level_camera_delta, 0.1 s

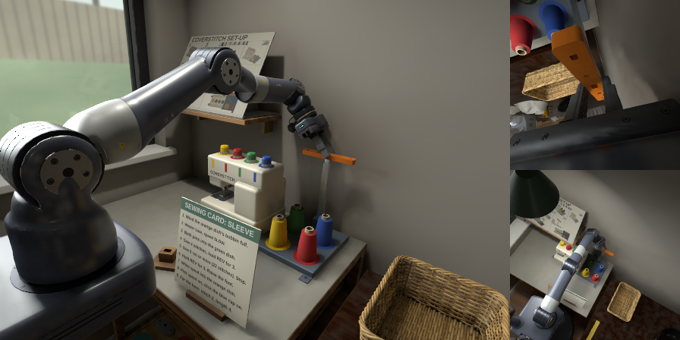R 236 235 848, 52 76 -38, 62 -4 78, 24. Base. Camera 520, 1 33 94, 100 -4 0

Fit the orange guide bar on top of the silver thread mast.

R500506501500500500494 B500500500
